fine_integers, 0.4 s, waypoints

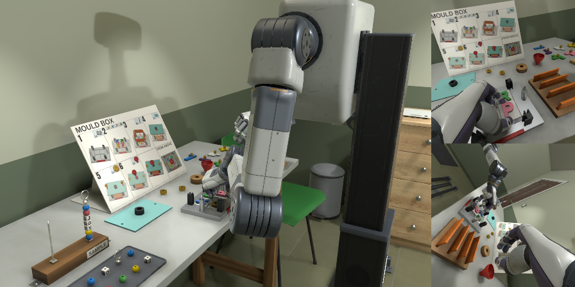R 395 -287 155, 50 27 -83, 5 94 33, 15, tips 15 32 125, 24 61 125, 6 62 125, -10 40 66, -22 39 60. L 344 -42 46, 2 -47 -88, -100 -5 0, 18, tips 15 -24 124, 15 -70 125, 6 -45 63, -10 -43 56, -22 -42 51. Base. Camera -198 970 574, 46 -83 -30, -87 -49 1
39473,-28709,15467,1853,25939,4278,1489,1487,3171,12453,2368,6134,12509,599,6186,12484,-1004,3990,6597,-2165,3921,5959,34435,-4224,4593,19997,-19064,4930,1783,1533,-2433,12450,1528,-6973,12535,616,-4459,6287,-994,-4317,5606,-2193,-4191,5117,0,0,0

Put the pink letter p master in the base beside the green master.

39460,-28700,15471,1853,25935,4280,1485,1500,3168,12409,2369,6153,12514,598,6204,12492,-1007,3995,6632,-2116,3923,6012,34457,-4170,3777,20003,-19082,4910,327,1528,-2929,12350,1627,-6423,12436,616,-4459,6544,-994,-4217,5756,-2093,-4091,5267,6,-11,0
